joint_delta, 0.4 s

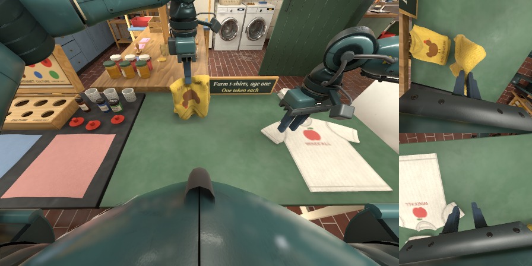R joints 120 64 -113 121 -77 87 -136, 379 -268 160, 1 1 -100, -18 98 1, 28. L joints 110 12 -97 69 109 -94 -28, 522 37 237, 1 -1 -100, -100 -10 -1, 7. Torso joints 353. Base. Head 0 50. Camera 106 0 456, 64 0 -77, 0 -100 0

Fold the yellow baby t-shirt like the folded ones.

L516498478488512520649499 B500500500
